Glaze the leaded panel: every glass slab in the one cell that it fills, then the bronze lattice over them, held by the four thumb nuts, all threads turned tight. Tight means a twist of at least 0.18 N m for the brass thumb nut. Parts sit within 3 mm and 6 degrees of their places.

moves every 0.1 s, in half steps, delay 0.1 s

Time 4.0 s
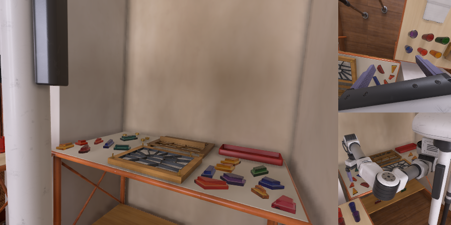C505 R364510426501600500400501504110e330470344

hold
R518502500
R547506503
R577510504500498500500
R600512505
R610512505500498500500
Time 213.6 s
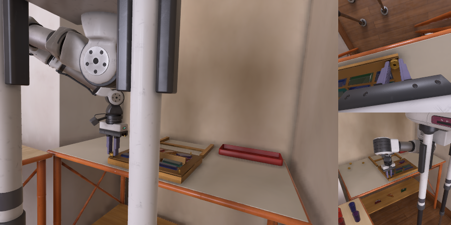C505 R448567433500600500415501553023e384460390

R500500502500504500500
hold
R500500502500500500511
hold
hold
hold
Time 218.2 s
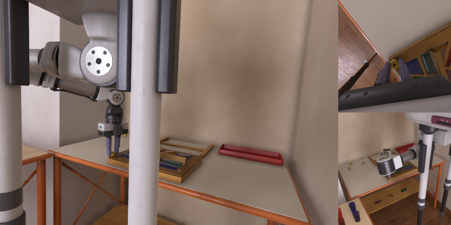C505 R448567433500600499577500563023e377485381

R500502500500616500500
R500502500500616500500e501476504
R500502500500616500500
R500502500500618500500
R500502500500618500500
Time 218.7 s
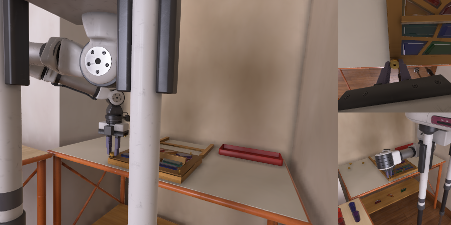C505 R448567433500600500593500464023e378478384

R498502500500616500500
R498502500500616500500e505480505
R498502500500616500500
R498502500500616500500
R498502500500616500500e507480506
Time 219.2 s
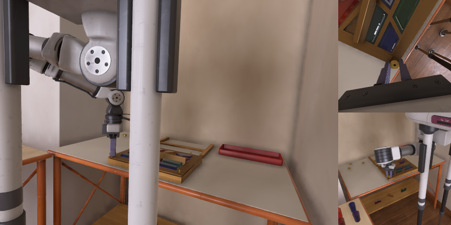C505 R448567433501600500514500401023e380471386

R498502500500616500500
R498502500500616500500
R498502501500616500500
R500502502500616500500e506486508
R500502502500616500500
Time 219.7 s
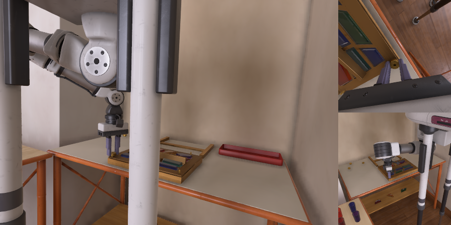C505 R448567433501600500421501439023e382465388

R500502502500616500500
R500502502500616500500
R500502502500616500500
R500502502500610500500
R500502502500570500500
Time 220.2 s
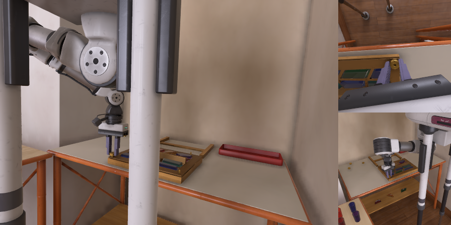C505 R448567433501600499408501539023e384460390

R500502502500526500500
hold
hold
R500502502500500500511
hold
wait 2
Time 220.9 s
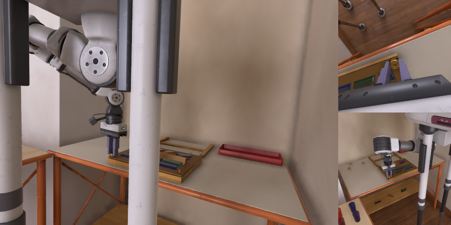C505 R448567433501600499418501558023e385459390

hold
hold
R500498500500492500500
R500498500500456500500e493512494
R500500500500416500500
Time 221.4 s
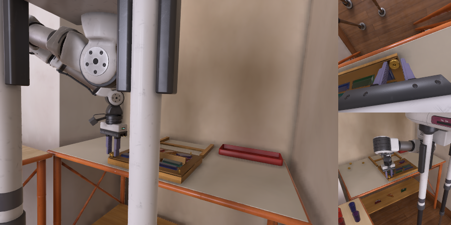C505 R448567433501600499415501553034e384459391

R502502500500396500500
R500500498500394500500
R500500500500392500500
R500500500500392500500
R500500500500392500500e494522492
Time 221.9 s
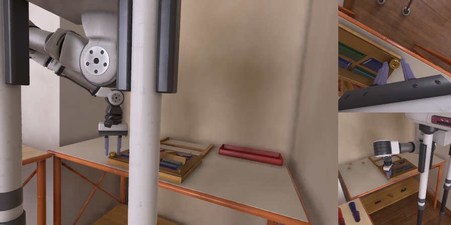C505 R448567433501600499407501463034e382463389

R500500500500392502500
R500500500500392500500
R500500500500392500500
R500500500500392500500e492524492
R500500500500392500500
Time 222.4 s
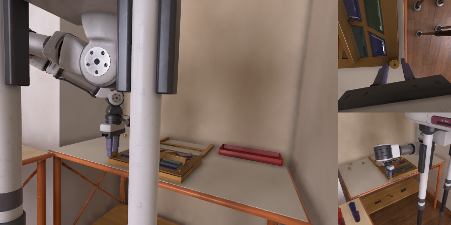C505 R448567433501600499480500402034e381468387

R500500500500392500500
R500502500500392500500
R500502500500394500500
R500500500500394500500
R500500500500392500500e494528490
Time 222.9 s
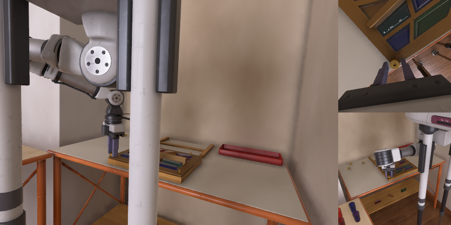C505 R448568433501600500570499428034e379473385

R500500500500392502500
R500500500500392502500
R500500500500392500500
R500500500500392500500
R500500500500392500500e494530488
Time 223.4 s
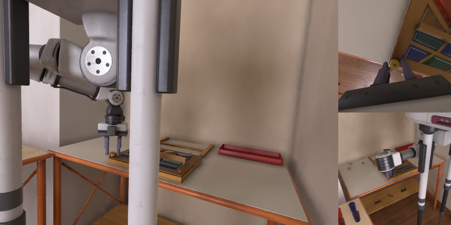C505 R448568433501600499598499518034e377480383

R500500500500392500500
R500500500500400500466
R500500500500436502500
hold
R500500500500496500500
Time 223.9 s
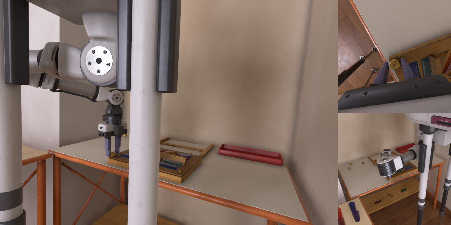C505 R448567433500600499557500582034e377486381

hold
hold
R500500500500508500500
R500500500500544500500
R500500500500582500500e501486504
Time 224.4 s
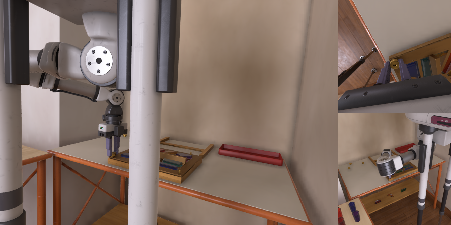C505 R448567433501600499561500579023e377486381

R500500500500602500500
R500500498500606500500
R500500498500608500500
R500500498500608500500
R500500500500606500500
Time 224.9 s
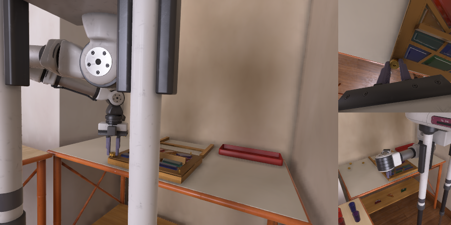C505 R448568433500600500600500498023e378480383

R500500500500606500500
R498500500500608500500
R498500500500608500500
R498500500500606500500
R498500500500606500500e505484505
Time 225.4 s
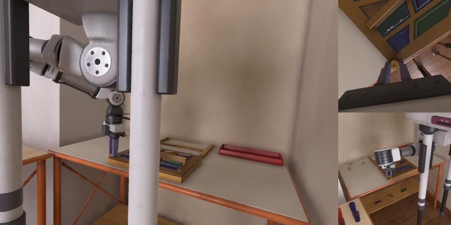C505 R448568433500600500555500416023e379473385

R498500500500608500500
R498500500500608500500
R498500500500606500500
R498500500500606500500
R498500501500606500500e507486506
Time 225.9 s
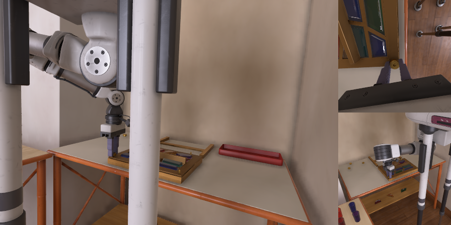C505 R448568433501600500462500408023e381468387

R498500501500608500500
R498500501500608500500
R500500502500602500500
R500500500500566502500
R500500500500526500500
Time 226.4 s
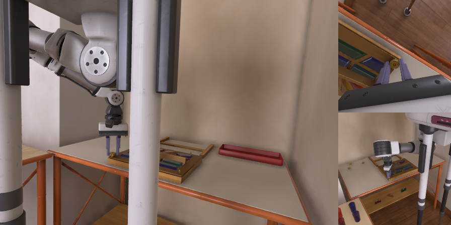C505 R448568433501600500404501474026e382463389

R500500500500506500500
hold
R500500500500502500510
R500500500500502500509
hold
hold
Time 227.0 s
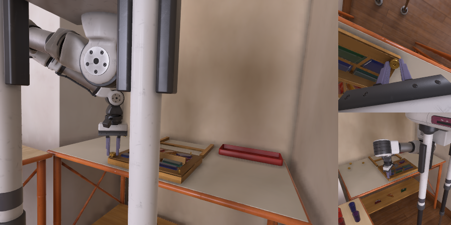C505 R448568433501600499402500479029e383462389

hold
hold
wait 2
R502472500e495496485
R507446506500496500500e489502475
R527442527500478500500e502504509
